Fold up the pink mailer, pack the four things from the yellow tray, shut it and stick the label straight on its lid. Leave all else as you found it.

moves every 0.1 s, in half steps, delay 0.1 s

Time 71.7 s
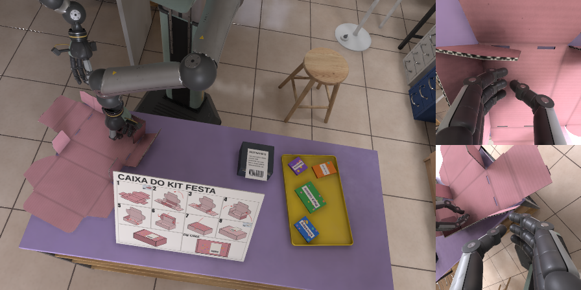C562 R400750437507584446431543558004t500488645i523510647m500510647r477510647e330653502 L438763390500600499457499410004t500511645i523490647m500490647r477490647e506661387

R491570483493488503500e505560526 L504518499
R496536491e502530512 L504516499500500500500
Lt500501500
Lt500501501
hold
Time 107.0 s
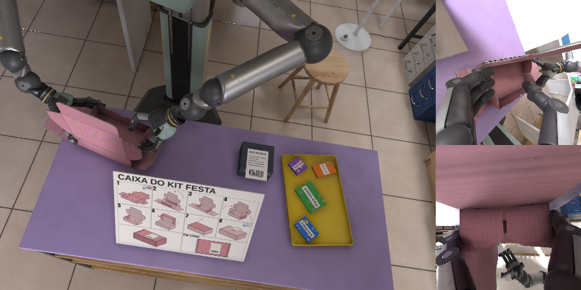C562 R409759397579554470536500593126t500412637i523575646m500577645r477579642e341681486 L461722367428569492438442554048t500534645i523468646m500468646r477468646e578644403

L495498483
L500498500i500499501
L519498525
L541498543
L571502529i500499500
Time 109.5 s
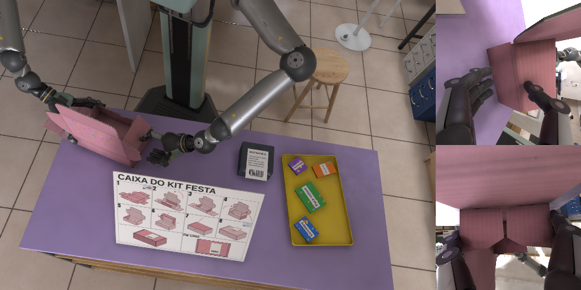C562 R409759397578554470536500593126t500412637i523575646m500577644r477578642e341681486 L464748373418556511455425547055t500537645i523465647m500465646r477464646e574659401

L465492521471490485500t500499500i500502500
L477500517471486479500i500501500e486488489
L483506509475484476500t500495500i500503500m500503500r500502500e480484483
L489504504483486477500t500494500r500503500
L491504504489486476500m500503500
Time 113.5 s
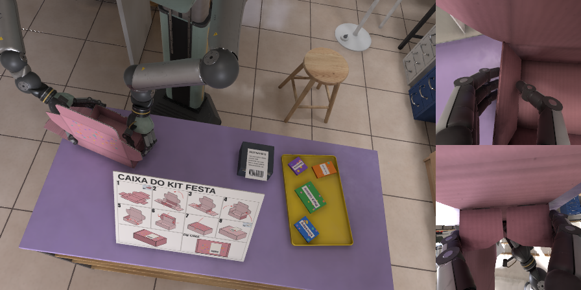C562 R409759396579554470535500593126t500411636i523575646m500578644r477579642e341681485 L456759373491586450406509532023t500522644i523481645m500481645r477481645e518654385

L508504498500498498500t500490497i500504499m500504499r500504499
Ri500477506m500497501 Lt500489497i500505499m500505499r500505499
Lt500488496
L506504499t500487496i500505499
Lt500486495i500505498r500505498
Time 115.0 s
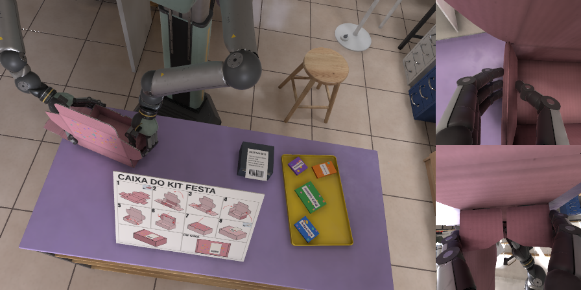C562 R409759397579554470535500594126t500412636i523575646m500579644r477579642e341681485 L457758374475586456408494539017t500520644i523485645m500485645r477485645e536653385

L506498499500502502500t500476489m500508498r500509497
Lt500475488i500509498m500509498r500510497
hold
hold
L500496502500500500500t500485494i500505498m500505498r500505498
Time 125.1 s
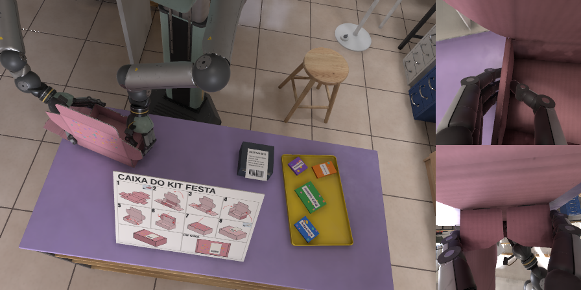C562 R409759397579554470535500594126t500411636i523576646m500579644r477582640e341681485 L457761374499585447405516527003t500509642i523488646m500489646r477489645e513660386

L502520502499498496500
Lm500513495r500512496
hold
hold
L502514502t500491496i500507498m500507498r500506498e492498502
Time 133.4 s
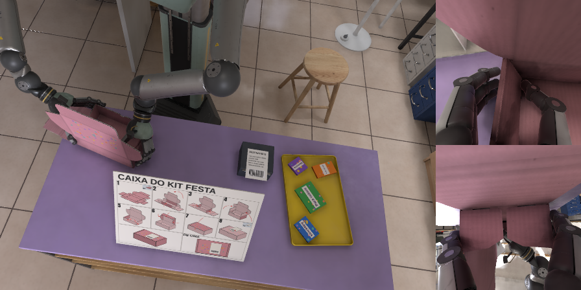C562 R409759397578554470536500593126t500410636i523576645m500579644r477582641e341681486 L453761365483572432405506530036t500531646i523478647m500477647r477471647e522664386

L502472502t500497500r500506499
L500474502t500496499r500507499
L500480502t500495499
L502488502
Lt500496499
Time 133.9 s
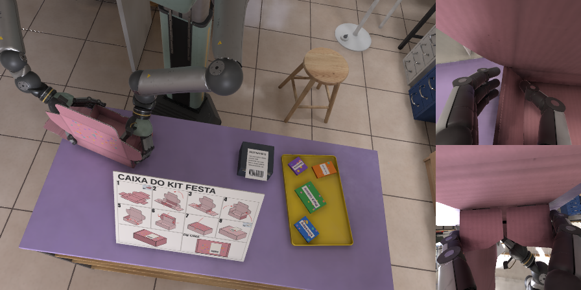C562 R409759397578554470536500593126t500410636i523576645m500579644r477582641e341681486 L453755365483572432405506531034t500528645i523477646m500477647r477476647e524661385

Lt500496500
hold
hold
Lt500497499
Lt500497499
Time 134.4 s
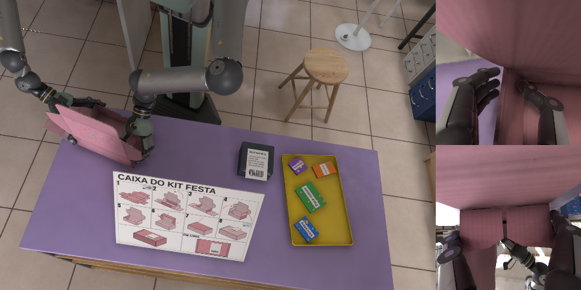C562 R409759397578554470536500593126t500410636i523576645m500579644r477582641e341681486 L454755365483572432405506531032t500526645i523477646m500477647r477477647e523661385

L500498498498500500500t500498500i500503500m500503500r500504500
L497498494494502503500t500499500i500504500m500505500r500505500
L499498494493502505500i500504500m500505500r500505500
L504498497493502505500i500504500m500505500r500505500
L504500501491500504500i500504500m500505500r500505500
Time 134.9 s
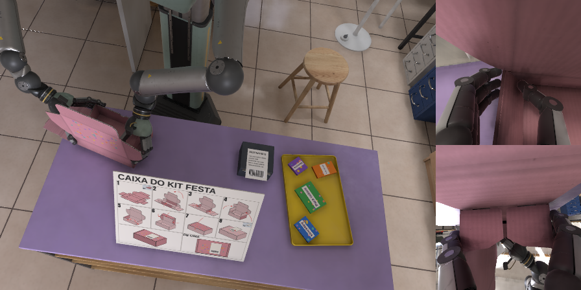C562 R409759397579554470536500593126t500410636i523576645m500579644r477582641e341681486 L453755364481569430405505531027t500525645i523480646m500481647r477481647e524661385

L505500503491500504500i500504500m500504500r500504500
L505500503494500503500t500498500i500499500m500500499r500501500
L506500501t500494498i500501499m500501499r500501499
L504502501498500500500t500491498i500502499m500502499r500502499
L500502502t500491497
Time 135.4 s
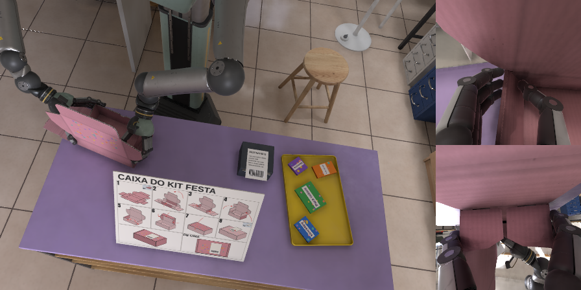C562 R409759397579554470536500593126t500410636i523576645m500579644r477582641e341681486 L454755364479564426405504531022t500525645i523484646m500485646r477486646e524661385

L500502502t500491497i500502499m500503499r500503499
L500502502i500502499m500503499
L498504502t500493498i500504499m500504499r500504499
L499508504t500495499i500502500
L501508504t500497499i500502500
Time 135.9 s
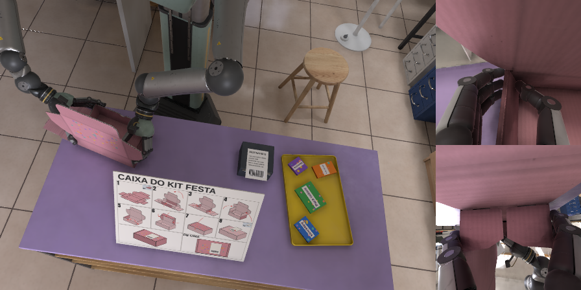C562 R409759397579554470535500594126t500410636i523576645m500579644r477582641e341681485 L453756364479564426405505531015t500519643i523486645m500486645r477487646e523662385

L501510504t500497499i500503499m500504499r500504498
L501508504t500496499r500505498
Li500503499m500504499
Lt500496499i500504499m500505499r500505499
Lt500496499
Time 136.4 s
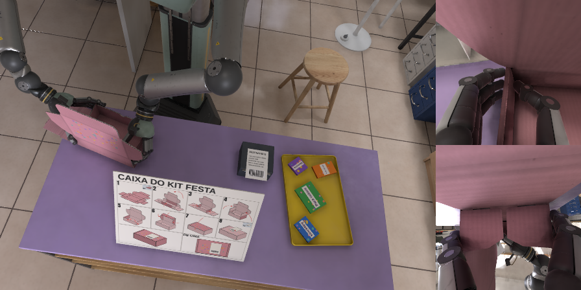C562 R409759397579554470536500593126t500410636i523576645m500579644r477582641e341681485 L454758364479564426405505531012t500517643i523487645m500488645r477488645e523662385

hold
Li500504499m500505498r500506498
L497502505t500498499i500502499m500503499r500503499
L495498505t500500499i500499500m500499500r500499500
L495496505502502502500t500501501i500498501
L499496504503504504500t500496499i500501500m500503499r500503499
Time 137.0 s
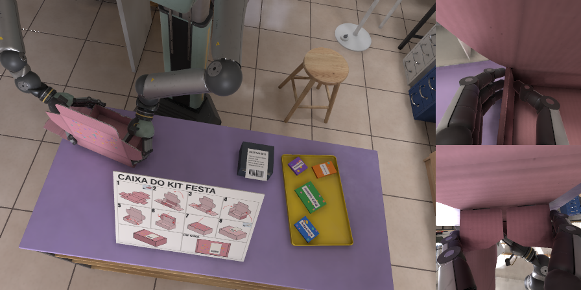C562 R409759397578554470536500593126t500410636i523576645m500579644r477582641e341681486 L453758364479564426405505531012t500517643i523487645m500487646r477488646e523662385

Lt500493498i500505499m500506498r500506498
L500498502500500500500t500494499i500504499m500505499r500506499
L498498502498496498500t500498500i500501500m500502500r500502500
Lt500502500i500499500m500499500r500499500
L501500504500502500500t500500501m500501500r500501500
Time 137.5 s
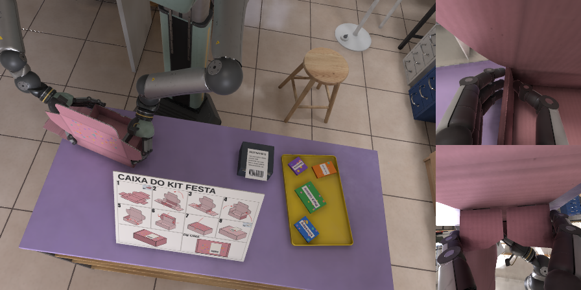C562 R409759397578554470536500593126t500410636i523576645m500579644r477582641e341681486 L453757364478564426405504532011t500516644i523487646m500487646r477487646e523661385

L502500502503504504500t500496499i500503499m500503499r500504499
Lt500495499m500504499
L502500502500498498500t500495498
L502502502m500504499r500504499
L500506502500498498500t500494498i500503500
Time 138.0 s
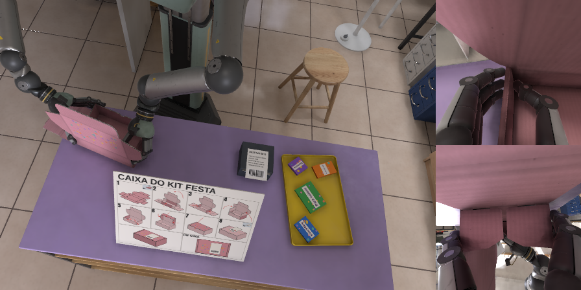C562 R409759397578554470536500593126t500410636i523576645m500579644r477582641e341681486 L453758364478564427405504532011t500516644i523487646m500487646r477488647e523660385

L500510502t500493497i500504499r500505498
L502514502t500493497m500505498
L503518504500500500500t500494498
L503520504i500504498r500506498
L503522504i500504499r500505499
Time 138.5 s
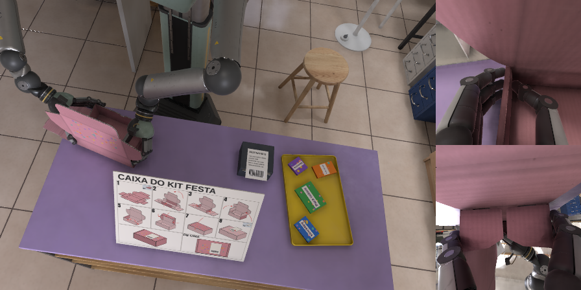C562 R409759397578554470536500593126t500410636i523576645m500579644r477582641e341681485 L453759364479564426405505531008t500514643i523487646m500488646r477488646e522662385

L503522504t500495499
L503522504
Lr500505498
hold
hold
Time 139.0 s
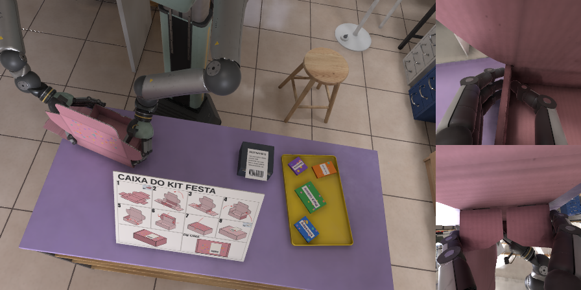C562 R409759397578554470536500593126t500410636i523576645m500579644r477582641e341681485 L453760364481566428405505530006t500511643i523488646m500488646r477488647e522663385

L502518502489504506500
L502518502483504507500
L502520500479504508500
L502520500478504510500
L502520502479506508500
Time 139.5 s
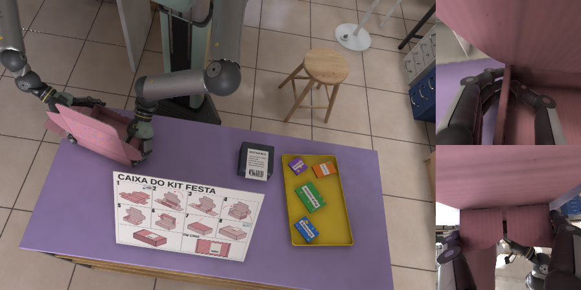C562 R409759397578554470536500593126t500410636i523576645m500579644r477582641e341681485 L453760364480563425404505529006t500511642i523487646m500487646r477488646e523665386

R503500495500500500500t500514507i500493503m500490504r500503498 L493494495496502503500t500495499i500505499m500505499r500506499
R507492493t500512506i500495502m500490504r500502498 L506504497502498502500t500495498i500506498m500506499r500505499 B500500499
Rt500514507i500493502m500491504r500501499 Lt500497499m500507498r500507498
Lt500496498m500505498r500504499
Rt500511505i500493501m500494502r500498502 Lt500495498
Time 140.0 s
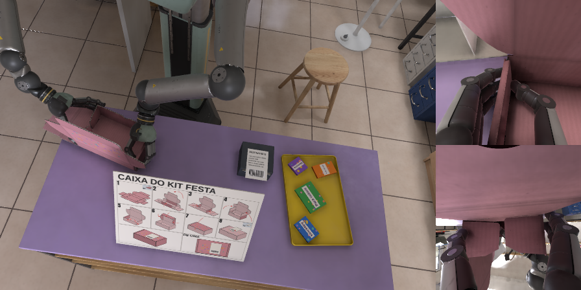C562 R408759396578554469537499593126t500419641i523570648m500571647r477583640e340681486 L457761362485566426404506526005t500511643i523488646m500489646r477490646e526667386

Rt500511505m500493502r500497502
Rt500512505i500492501m500492501r500496502
Rt500514506i500491502m500491501r500496503
hold
Rt500509504i500494501m500495501r500499501 Lt500497499i500503499m500503499r500503499
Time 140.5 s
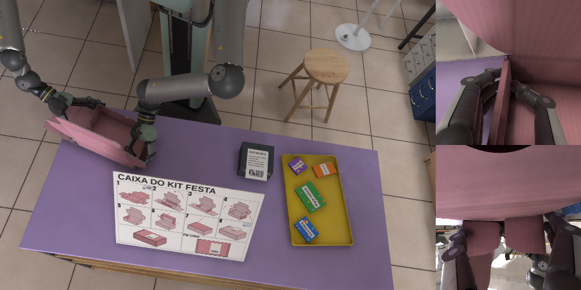C562 R408759397578554469537499593126t500419642i523569647m500570647r477579643e340681487 L457761362484565426404506526005t500511643i523487646m500488646r477490646e525667386

Rt500502501i500499500m500499501r500501499 L499504506t500499500i500501500m500501500r500501500
Rt500500499i500501500m500501501r500502498 Lt500501500i500499500m500499500r500499500
Rt500499499r500503497 L497504507
R502498500t500499499i500501501m500501501r500503498 L497502507t500501500i500499500m500499500r500499500
Rt500499499i500501500m500501500r500503498 L497500507t500502500r500499500
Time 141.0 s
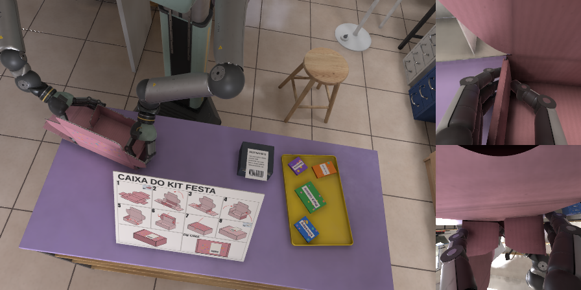C562 R409759397578554469537500593126t500418641i523571646m500571647r477580642e340681487 L457761362484565426404506526008t500512643i523485647m500487647r477488646e525667386

R500498500t500496497i500504499m500504498r500505497 L497498507t500504500i500497499m500497499r500497500
Rt500493495i500510495m500510494r500510494 L497494507t500505500i500497499m500496499r500496500
R500498502t500490493i500516491m500515491r500515492 L499490506t500505500i500497499
R499498504t500487490i500517489m500516489r500516491 L501488504
Rt500489491i500516490m500515490 L503488504i500501500r500501499
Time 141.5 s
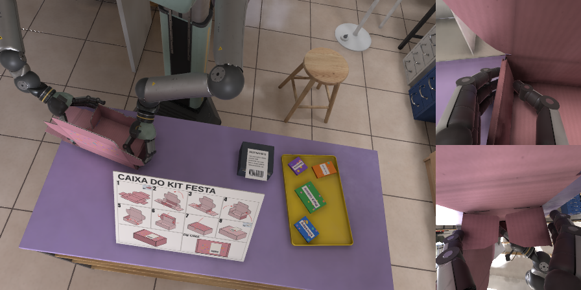C562 R408759397579554470536500593126t500412637i523580643m500581643r477591635e340681486 L456760363483565426404506526018t500517643i523481646m500482646r477482647e525667386

Rt500490492i500514491m500514491 L503488504
R500500502t500492493i500512492m500512492r500502498 L503488504t500502501i500499500m500499500r500501499e508502500
Rm500508495 L503488504t500498500i500501500m500501500r500503499e508502500
Lt500494499i500502499m500503499r500505499e502498500
Rt500499499
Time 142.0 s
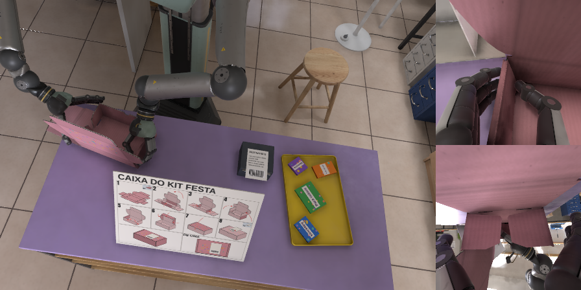C562 R408759397579554470536500593126t500399626i523601630m500600630r477601629e340680486 L456758364483565426404506526022t500520644i523481646m500481646r477481646e527668386

R500498502i500501499 L500496502r500504499
Lt500498499i500501500m500502500
Lt500499500m500501500
Lt500501501i500499501r500502500
Lm500500501
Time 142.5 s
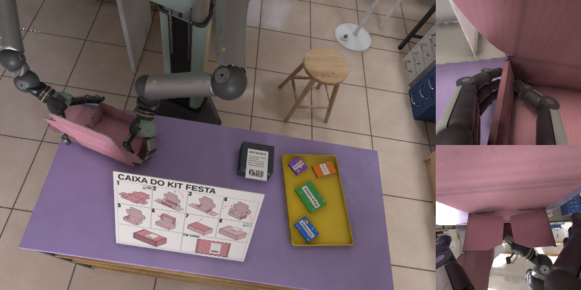C562 R408759397579554470536500593126t500398625i523601629m500603628r477601630e340680486 L456757364483565426404506526017t500517644i523483646m500483646r477482646e527668387

L503498504t500501500
L505498503i500499500
Lt500501500r500501500
hold
Lm500500499
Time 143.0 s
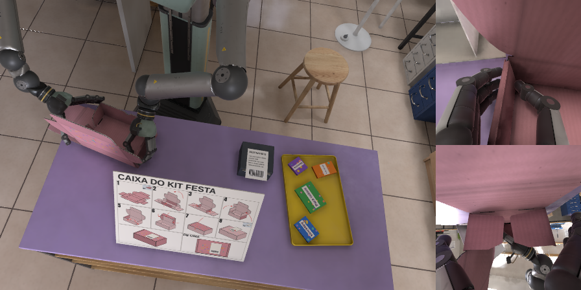C562 R408759397579554470536500593126t500398625i523601629m500603628r477601630e340680486 L457757364483565426404506526020t500520644i523482646m500482647r477482647e528668387

hold
hold
R509500494500502502500 L500500502
R518502486500504502500t500500501i500499501m500499501r500499501
R526502485m500499500 L500502502
R526502489t500503503i500498502m500498502r500498502 L502502502
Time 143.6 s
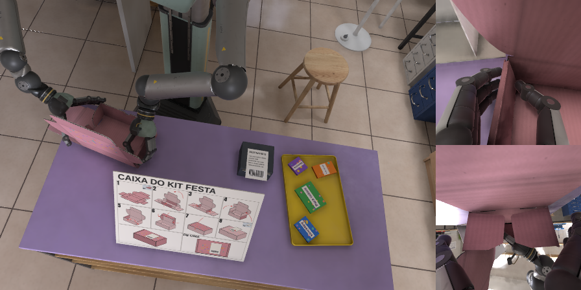C562 R410759395578554469538500593126t500397625i523601630m500602629r477600630e342682485 L457758364483565426404506526021t500520645i523482646m500482646r477481647e527668386

R523498491t500505503r500497502
R513498495i500498501m500499501
Rt500503502i500498501m500498501
Rm500498501r500498502
R502500502i500499501r500498502
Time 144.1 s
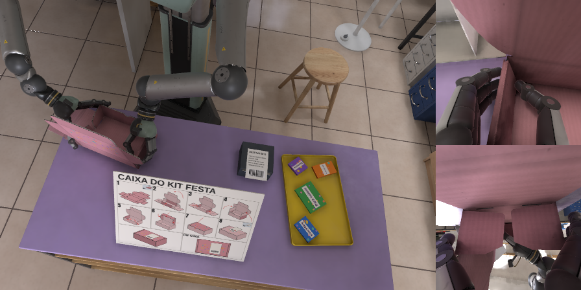C562 R414759393578554469538500593126t500402629i523598632m500599631r477599631e343682483 L457758364483565426404505526021t500520645i523482646m500481646r477481647e527668386

Rt500501502i500499501m500499501r500497502
hold
Rt500502501i500499501m500499501r500497502
Rt500503501i500498501m500498501r500496502
Rt500502501i500497501m500497501
R500498502t500501501i500498501m500498501r500497502
hold
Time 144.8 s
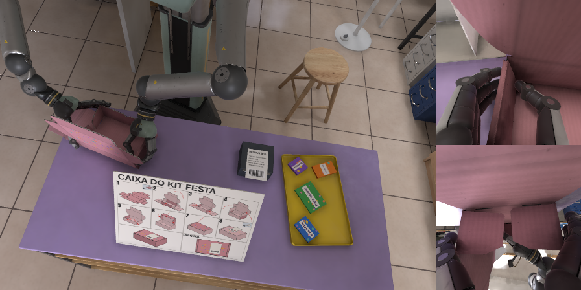C562 R414759393578554469537500593126t500405631i523594634m500596633r477595633e343682483 L457758364483565426404505526021t500520645i523482646m500481646r477481647e527668386

Rt500501501i500499500m500499500r500498501
Rt500501501
Rm500499501
Rt500502502i500499501m500499501r500497502
Rt500502502i500498501m500498501
Rm500498501
Rt500502502i500498501m500498501r500497502
Rt500501501 L500500502
R504500499t500499499i500502499m500501499r500501500 L500502502
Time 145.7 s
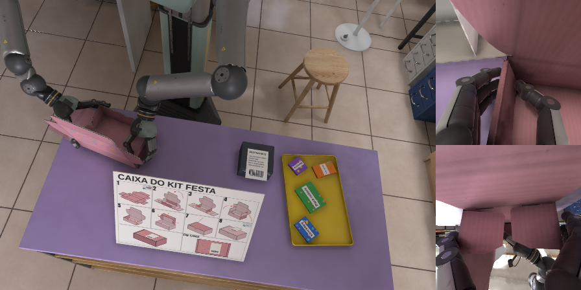C562 R413759393578554469538500593126t500407634i523591635m500592635r477592635e343682483 L457758364483565426404505526021t500520645i523482646m500481646r477481647e527668386

R506500499i500497502m500498502r500501500 L500504502
Ri500493505m500494504 L500504502
Rt500499499i500490507m500490507r500500499 L500504502
Rt500498499i500489508m500498501r500501499 L501504504
Ri500492505m500499501r500501500
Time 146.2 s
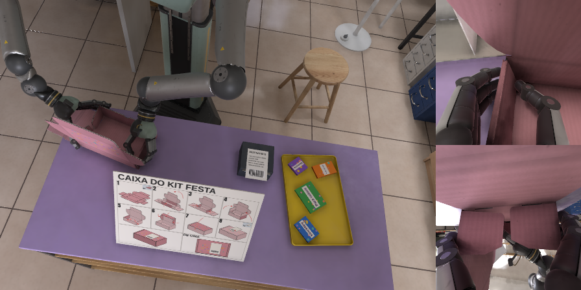C562 R414759393578555469537500593126t500405632i523584641m500588638r477594634e343682483 L457760364483565426404505527021t500520645i523481646m500481646r477481647e527668386

Rt500506504i500500499m500496502r500497502 L500500502
Rt500515509i500498500m500492504r500492505
Rt500520511i500494502m500489505r500490506
Ri500492503
R504500501500498500500t500515508i500489505m500488506r500492504 Lm500501500
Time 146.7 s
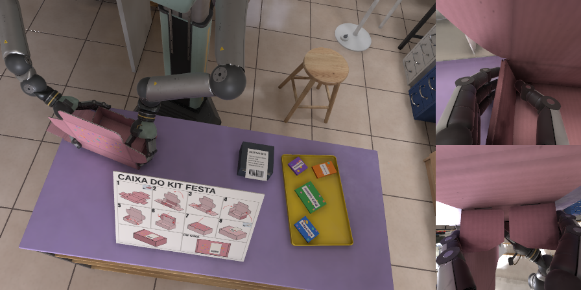C562 R413759393578555468538500593126t500414637i523582642m500584640r477588638e343682483 L457760364483565426404505527022t500520645i523481646m500481646r477481647e526667386

Ri500489505m500489506r500493503
hold
Rt500513506m500489505r500496502
hold
Ri500490504r500498501 Li500501500
hold
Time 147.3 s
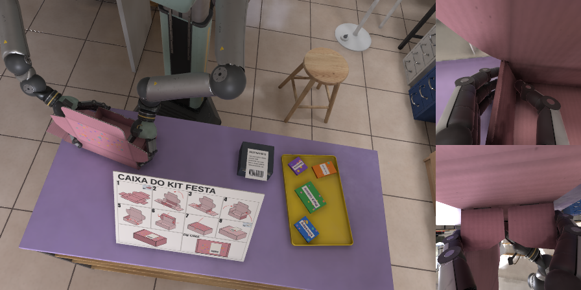C562 R413759393578554469537500593126t500414638i523579643m500582641r477584639e343682483 L457760364483565426404505527023t500520645i523480647m500480647r477481648e526667386

hold
L508494519504504501500i500501500m500501500r500501500
L516490538511508502500i500501500m500501500r500501500
L521490553515508501500t500501500i500500499m500499500r500499500
L521492557515506501500t500498499i500503499m500503499r500505498
L521494553515506501500t500489497i500507498m500507498r500509497
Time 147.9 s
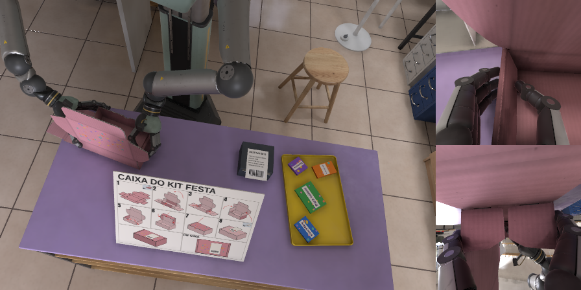C562 R414759393578554469537500593126t500414638i523579643m500582641r477584639e343682482 L460759374478571433405502532024t500520644i523479647m500479647r477480648e532665386

L521496543515506501500t500482493i500511497m500511496r500514495
Rt500512506i500489505m500489505 L515498526511506504500t500481492i500512496m500512496r500514495
L510498510507506505500i500513496m500512496r500513495e533476502
L507498505503506506500t500490496i500512496m500511497r500513496e535484503
Rt500510505i500487505m500487506r500496502 L507498503503504506500
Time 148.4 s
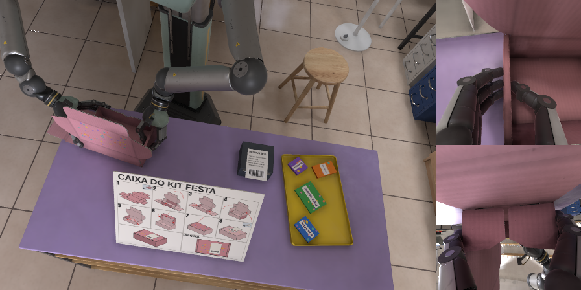C562 R414759393579554471535500594126t500415638i523580643m500583641r477585639e343682482 L464758379473575440407497537007t500510642i523485645m500486645r477487646e539660386

L505498503503504504500t500488495r500510497e527496505
L504496501501504504500t500487494i500510497e528498507
L503498504r500510496e523504504
L503500504e515510505
hold
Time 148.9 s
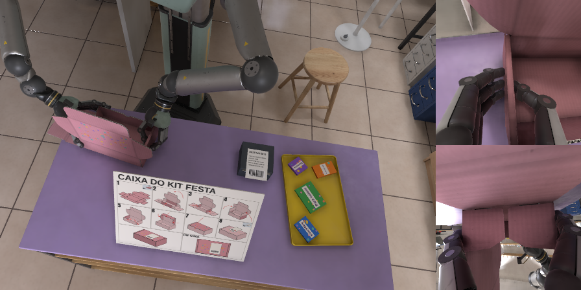C562 R414759393579555471535500594126t500415638i523580643m500582641r477584639e343682482 L465758379470575441408494539006t500511642i523486645m500487645r477488646e546660388

hold
L500500502
Rt500509505i500487505 L500502502t500489495i500508497m500507498r500508497
L500506502t500490496m500506498
L500508502i500507498r500507498
L500510502t500491497e502510502
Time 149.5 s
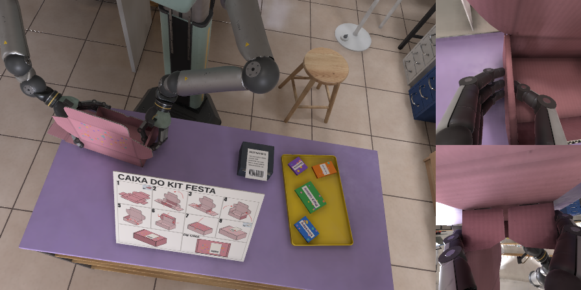C562 R414759393579555471535500594126t500414638i523579643m500582641r477584639e343682482 L465759379470574441408493539006t500511643i523487645m500487645r477489646e547661388

L500514502t500492497m500505499e509518504
L500516502e507518505
L500516502e505514503
Rt500509504 Lt500493497r500506498
L500514502
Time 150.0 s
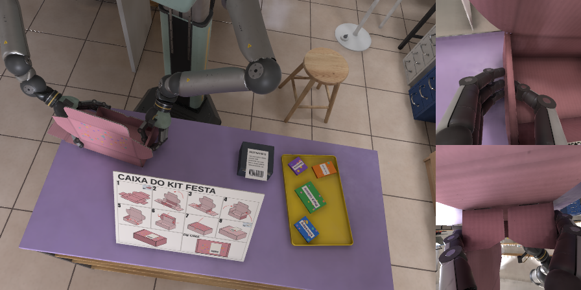C562 R414759393579555471535500594126t500414638i523579643m500581641r477583639e343682482 L465759379470574440408493539006t500511643i523487645m500487646r477489646e550663389

hold
hold
hold
Rt500508504i500487505m500487506 L502506502504496499500t500488495i500509497m500508497r500509497
L502502502502492500500t500490496i500507498m500506498r500507498
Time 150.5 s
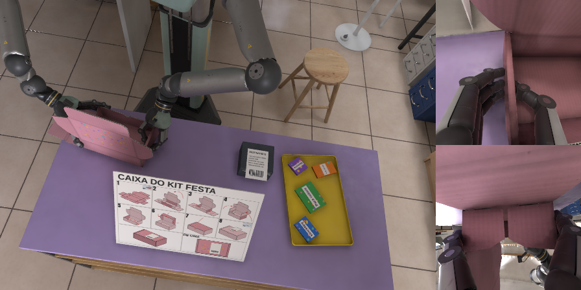C562 R414759393579554471535500594126t500414638i523579643m500581641r477583639e343682482 L465759379470575441408493538006t500511643i523487645m500488646r477489646e550664390

L502500502t500497498i500502499m500502499r500502499
L502498502t500502501i500499501m500499501r500501500
L502500502502500502500t500494498i500503499m500504499r500505498
L502500502t500485494i500508497m500508497r500510496
Rr500499501 L502500502500502502500t500482492i500510496m500510496r500512495
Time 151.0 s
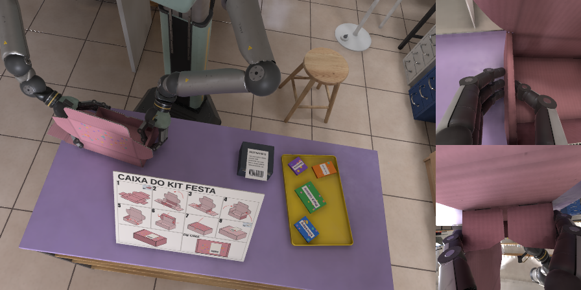C562 R414759393579555471535500594126t500414638i523578644m500580642r477583640e343682482 L465759379471575441407492535006t500512643i523487646m500488646r477488646e550665390

Rt500508504 L502500502m500510496
L502500502500498498500i500509497
L501502504499494494500
L499504504496490491500r500511496
Rr500498501 L496506503495488487500e448568504
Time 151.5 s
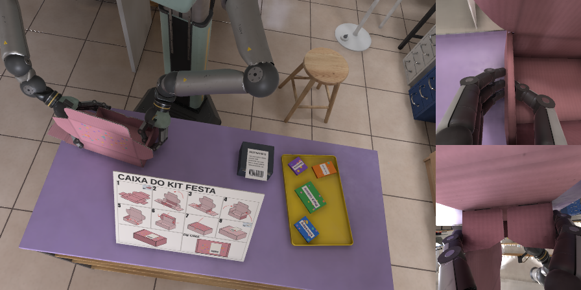C562 R414759393579555471535499594126t500413638i523578644m500580642r477583640e343682482 L465759379475575439406495533004t500510643i523488645m500488646r477489646e549667390

L496510503497488484500e425566502
L496512503497488484500e408548498
Rt500508504 L494512503498490490500e411510493
Rt500510505i500486505m500487505r500497502 L496512503499492494500e422474485
L500512502499496496500e447472488
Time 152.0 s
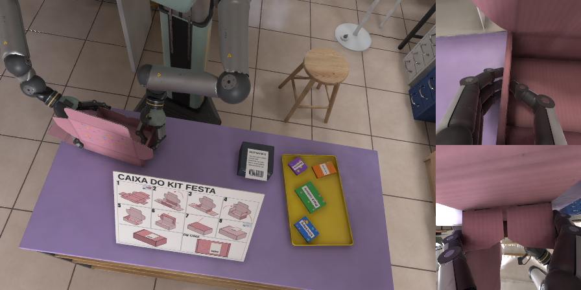C562 R414759393579554471535499594126t500413637i523577644m500580642r477583640e343682481 L465760379488575435403506524004t500508642i523487646m500487646r477488646e532678390

Le475486495
hold
hold
L500514502
Le492496500
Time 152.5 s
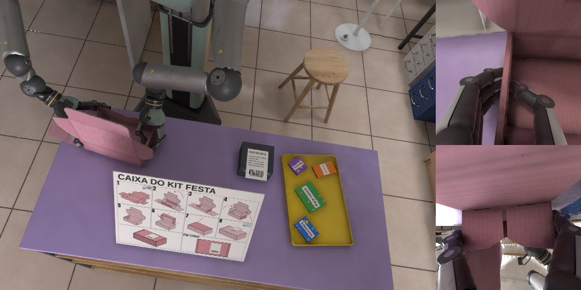C562 R414759393579554471535499594126t500413637i523577644m500578643r477582641e343682481 L465760379490575434403508523003t500508642i523487646m500487646r477488646e524673388

L500516502
Lt500490496i500508498m500508498r500509497e489488498
Lt500497499i500503499m500503499r500503499
L502512500t500501500i500501500m500500499r500500501e487486498
L502508500i500500499m500500499r500499500e489482496
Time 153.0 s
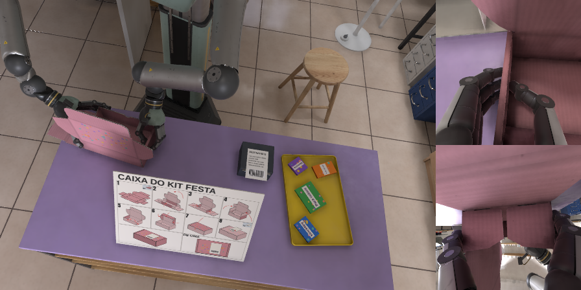C562 R414759393579554471535499594126t500413637i523577644m500578643r477582641e343682481 L465761379490575434403508523005t500509642i523486646m500486646r477487647e522670387

R500500498 L500500500t500501500i500499500m500499500e487482498
L500496502e487482498
Rm500489505r500499501 L503494504t500502500i500498500m500498500r500499499e489484498
Le487482498
L502496502t500501499r500498499
